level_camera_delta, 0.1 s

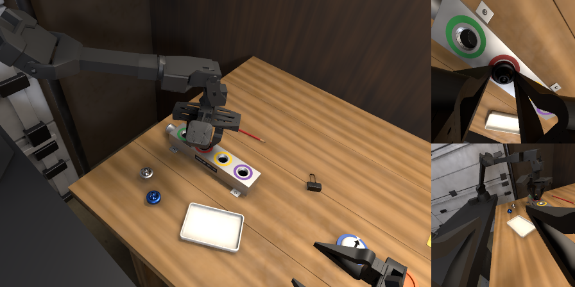R 173 415 150, -77 11 63, 63 3 77, 66. L 24 556 493, -1 100 -1, 98 0 -18, 31. Camera 610, 7 74 66, 100 -9 0

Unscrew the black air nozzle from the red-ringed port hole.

R500500500 L501500500500463500496
